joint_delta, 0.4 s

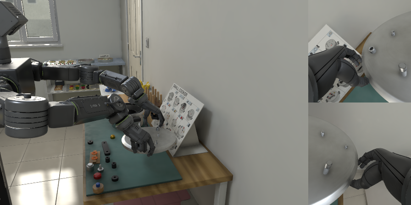R joints 104 66 -113 113 53 -69 93, 539 -323 159, 6 9 -99, 84 -55 0, 40, tips 11 13 105, 20 66 105, 6 66 105, -8 34 56, -18 33 50. L joints 85 -1 -89 59 60 -60 53, 634 -119 159, -3 -9 -100, -96 27 0, 41, tips 12 -12 105, 20 -66 105, 6 -65 105, -8 -34 56, -18 -33 50. Torso joints 712. Base. Camera 374 -1099 624, 25 91 -33, 97 -26 0

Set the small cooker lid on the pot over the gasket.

R501496502501501500503499t511500499i501499500m500500500r499500500l500500500 L500498501503502501501496t507499500i503504500m500500501r500500500l500500500 B499511504
